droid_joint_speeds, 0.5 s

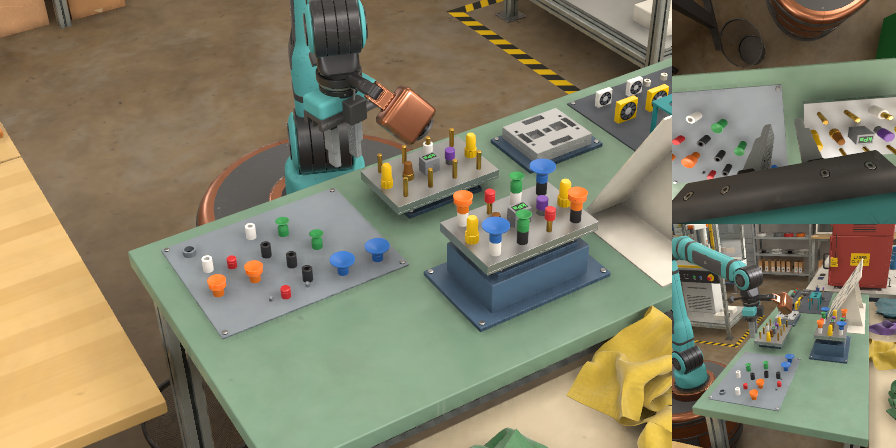R joints 0 -5 107 1 79 -31, 598 4 93, 0 1 -100, -52 86 1, 30. Camera 2078 -114 1068, -80 5 -60, 11 99 -6

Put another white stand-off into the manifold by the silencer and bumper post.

[0.34, 0.18, -0.14, 0.00, -0.04, -0.59, 0.73]
